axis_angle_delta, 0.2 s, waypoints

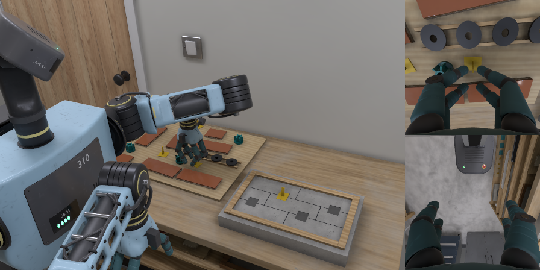R 284 -20 212, 0 0 -100, 0 100 0, 112, tips 19 -66 131, 19 66 131, -19 66 131, -19 -66 131. L 51 554 46, 0 0 -100, 99 -10 0, 13, tips 19 15 131, 19 -15 131, -19 -15 131, -19 15 131. Base. Camera 676 -406 832, -44 73 -52, 88 47 -7

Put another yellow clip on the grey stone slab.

left position: 0.0 -0.1 -0.1; gripper: 0.3; thumb: 0.0 -0.6 0.0; index: 0.0 0.4 0.1; middle: 0.0 0.5 0.0; ring: 0.0 -0.4 0.1
base: 0.0 0.0 0.0
